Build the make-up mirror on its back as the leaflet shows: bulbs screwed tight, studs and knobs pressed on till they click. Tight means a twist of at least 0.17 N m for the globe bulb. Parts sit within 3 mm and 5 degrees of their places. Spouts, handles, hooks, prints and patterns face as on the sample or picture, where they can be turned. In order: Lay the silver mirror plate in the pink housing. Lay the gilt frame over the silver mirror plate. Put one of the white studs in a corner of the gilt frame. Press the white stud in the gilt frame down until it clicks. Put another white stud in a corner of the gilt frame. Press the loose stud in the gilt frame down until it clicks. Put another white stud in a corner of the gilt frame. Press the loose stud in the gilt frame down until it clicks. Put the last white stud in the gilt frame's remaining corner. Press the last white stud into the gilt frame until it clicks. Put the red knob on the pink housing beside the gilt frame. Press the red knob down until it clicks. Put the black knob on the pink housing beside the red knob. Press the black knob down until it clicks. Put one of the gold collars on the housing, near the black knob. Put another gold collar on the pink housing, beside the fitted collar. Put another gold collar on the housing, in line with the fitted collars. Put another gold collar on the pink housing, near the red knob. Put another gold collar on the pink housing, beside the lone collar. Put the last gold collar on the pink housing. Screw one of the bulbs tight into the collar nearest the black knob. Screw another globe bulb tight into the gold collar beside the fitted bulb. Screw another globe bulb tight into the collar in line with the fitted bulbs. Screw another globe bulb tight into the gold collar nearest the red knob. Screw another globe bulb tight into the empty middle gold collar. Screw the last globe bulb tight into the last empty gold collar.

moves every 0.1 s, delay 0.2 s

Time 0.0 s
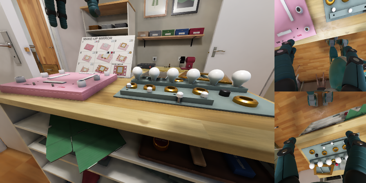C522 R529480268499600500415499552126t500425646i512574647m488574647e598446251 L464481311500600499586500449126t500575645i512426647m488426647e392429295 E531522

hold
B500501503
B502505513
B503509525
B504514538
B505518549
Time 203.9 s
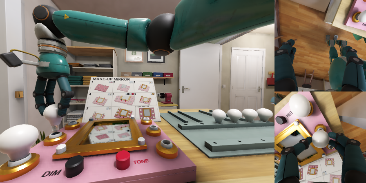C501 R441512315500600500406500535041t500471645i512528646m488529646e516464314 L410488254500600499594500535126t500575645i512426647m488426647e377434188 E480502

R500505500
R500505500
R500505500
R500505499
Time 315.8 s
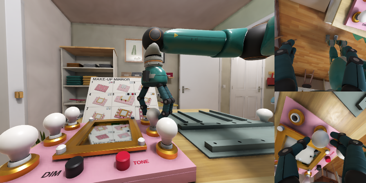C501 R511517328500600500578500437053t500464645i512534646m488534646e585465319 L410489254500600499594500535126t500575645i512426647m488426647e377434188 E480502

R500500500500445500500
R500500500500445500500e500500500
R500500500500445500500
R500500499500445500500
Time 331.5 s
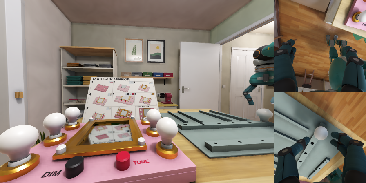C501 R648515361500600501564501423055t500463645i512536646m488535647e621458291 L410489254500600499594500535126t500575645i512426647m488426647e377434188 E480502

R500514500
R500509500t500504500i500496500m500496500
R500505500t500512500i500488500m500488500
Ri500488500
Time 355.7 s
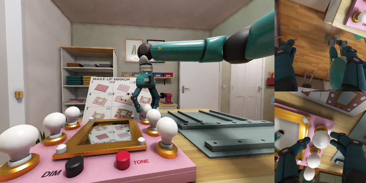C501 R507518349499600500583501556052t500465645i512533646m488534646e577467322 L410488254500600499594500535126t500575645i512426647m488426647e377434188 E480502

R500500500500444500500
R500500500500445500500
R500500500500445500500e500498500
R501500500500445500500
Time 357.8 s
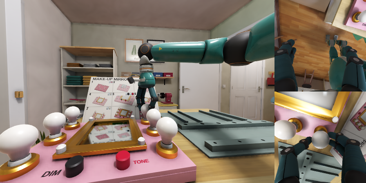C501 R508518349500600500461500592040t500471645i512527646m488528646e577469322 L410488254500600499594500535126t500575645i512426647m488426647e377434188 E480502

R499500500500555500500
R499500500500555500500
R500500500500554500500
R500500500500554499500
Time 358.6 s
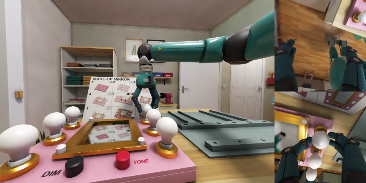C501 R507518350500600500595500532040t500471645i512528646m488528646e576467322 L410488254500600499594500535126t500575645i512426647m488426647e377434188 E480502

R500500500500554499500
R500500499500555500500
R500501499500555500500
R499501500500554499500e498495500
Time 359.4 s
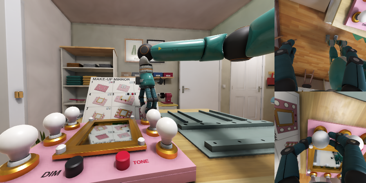C501 R508518350500600500526500403040t500471645i512528647m488528646e577465322 L410488254500600499594500535126t500575645i512426647m488426647e377434188 E480502

R499500499500554500500
R499500500500555500500
R499501500500554500500
R499501500500554500500
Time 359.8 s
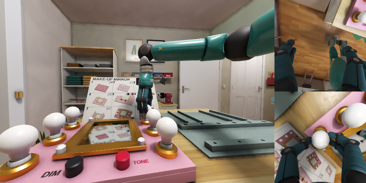C501 R508518350500600500447500415040t500471645i512528646m488528646e577465322 L410488254500600499594500535126t500575645i512426647m488426647e377434188 E480502

R500500500500552500500
R500500500500541500500e499495500
R499500500500527500500
R499500501500514500500
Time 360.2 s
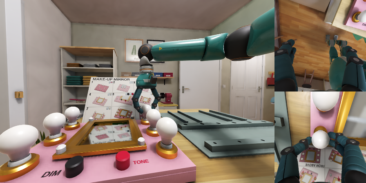C501 R508519350500600500402500479040t500471645i512527646m488528646e577465322 L410488254500600499594500535126t500575645i512426647m488426647e377434188 E480502

hold
hold
R500499502t500511497i500493498m500491498
Rt500504499i500498499m500497499
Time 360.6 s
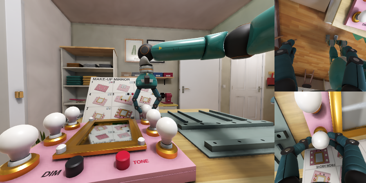C501 R508519349500600499400500503040t500470645i512526646m488528646e577464322 L410488254500600499594500535126t500575645i512426647m488426647e377434188 E480502

R500498502t500499500i500501500m500501500
R500496502t500498500i500502500m500502500
R500491501t500497500i500503500m500503500
R501485500t500497500i500504500m500504500
R503477498t500497500i500506500m500504500
R506471495t500497500m500504500
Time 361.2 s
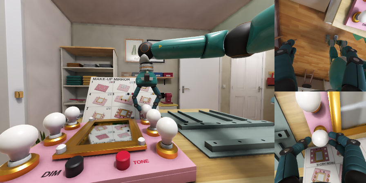C501 R508516350500600500400500504046t500467645i512529647m488531646e577463321 L410488254500600499594500535126t500575645i512426647m488426647e377434188 E480502

R512468489t500489500i500512500m500511500
R520467483t500486500i500515500m500514500
R527473477i500512500
R531482473500500500500
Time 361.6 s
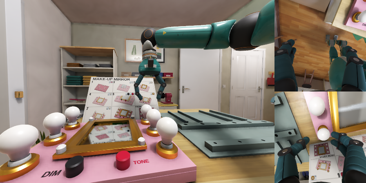C501 R512503346499600500400499504062t500460646i512538647m488539646e580458320 L410488254500600499594500535126t500575645i512426647m488426647e377434188 E480502

R534492472
R535498471
R531501473500499500500
R527503477
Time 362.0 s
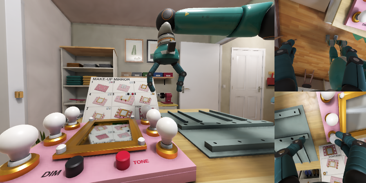C501 R526496335499600500400499504079t500451645i512547647m488547646e594453313 L410488254501600499594500535126t500575645i512426647m488426647e377434188 E480502

R520504483
R513504489
R506503495
hold
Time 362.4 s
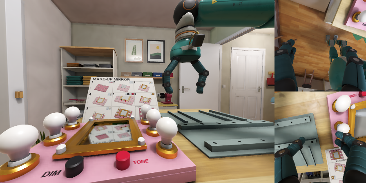C501 R536498326499600501400499503079t500451645i512547647m488547646e606452304 L410488254500600499594500535126t500575645i512426647m488426647e377434188 E480502

R500500500
hold
hold
hold
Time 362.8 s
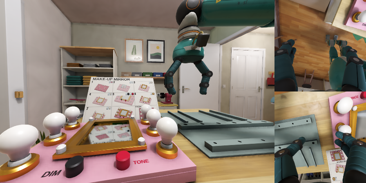C501 R537498325499600501400499503079t500451645i512547647m488547646e608452302 L410488254500600499594500535126t500575645i512426647m488426647e377434188 E480502

hold
hold
hold
hold
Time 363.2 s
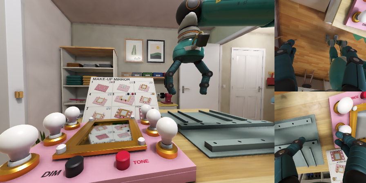C501 R537498325499600501400499503079t500451645i512547647m488547646e608452302 L410488254500600499594500535126t500575645i512426647m488426647e377434188 E480502

done
